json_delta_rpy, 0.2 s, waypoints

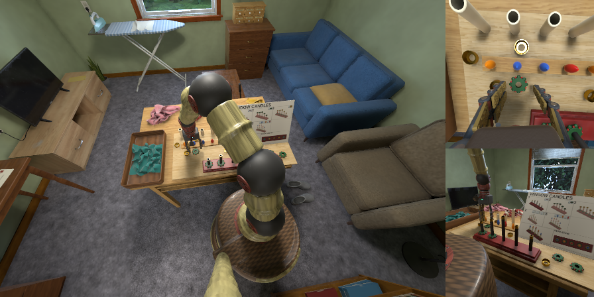R 591 90 70, 0 0 -100, -24 -97 0, 65. Camera 40 162 925, 46 -24 -86, -45 -89 0

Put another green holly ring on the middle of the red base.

{"arm": {"position": {"x": -0.2, "y": -0.9, "z": -9.5}, "rotation": {"roll": -0.1, "pitch": 0.0, "yaw": 1.0}}}
